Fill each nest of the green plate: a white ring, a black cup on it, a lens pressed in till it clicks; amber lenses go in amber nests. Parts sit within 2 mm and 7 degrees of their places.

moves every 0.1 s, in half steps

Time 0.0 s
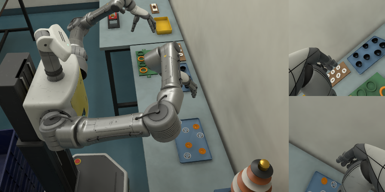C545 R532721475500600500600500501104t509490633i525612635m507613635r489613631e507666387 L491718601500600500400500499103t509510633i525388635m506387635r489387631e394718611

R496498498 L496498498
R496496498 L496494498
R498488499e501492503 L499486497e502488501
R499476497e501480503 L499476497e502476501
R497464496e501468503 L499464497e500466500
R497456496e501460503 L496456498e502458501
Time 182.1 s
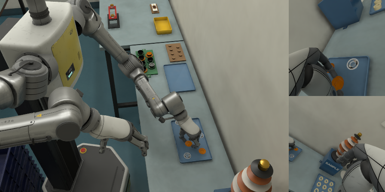C545 R478668366505600500600495501104t509490633i525612635m507613635r489613631e371610331 L543772440504600497426505567016t516473622i518428624m507453576r489457567e474727532

hold
L499498502
hold
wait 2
L498490504t500495500m500500499r500500499
L497482505i501504499m500500498
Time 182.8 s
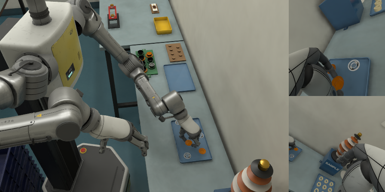C545 R478668366505600500600495501104t509490633i525612635m507613635r489613631e371610331 L543771440504600497426505567016t516473622i518428624m507453574r489456566e474726532

L494472515500498500500t500495499r500499498
L487466527t500495499
L481466547500496500500t500495499
L474470565500494500500
L469474583500492500500
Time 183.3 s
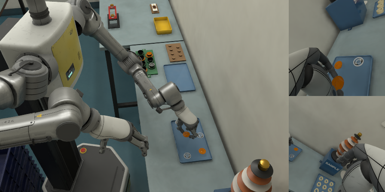C545 R478668366505600500600495501104t509490633i525612635m507613635r489613631e371610331 L540763448504600497424506564015t516472622i518428624m507453572r489455564e472728540

L462478595500490500500e466508579
L460482603499488502500
L459488605501488503500
L459490605502486501500
L459492605502486501500
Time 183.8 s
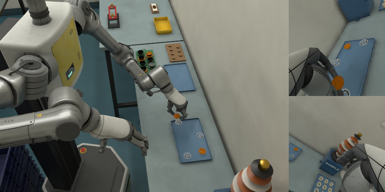C545 R478668366505600500600495501104t509490633i525612635m507613635r489613631e371610331 L530759474505600497417506556015t516472622i518428624m507453572r489455564e460730562

L458494607502484501500
L457496609500484500500
L459498610500484500500
L460498608502484501500
L458500607501482503500
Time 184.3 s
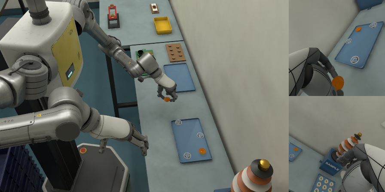C545 R478668366505600500600495501104t509490633i525612635m507613635r489613631e371610331 L520758501505600497410506544015t516472622i518428624m507453572r489455564e441728581

L458500607502482501500e423470570
L458502607500484500500
L459500605500484500500
L459502605500484500500
L459502605502484501500
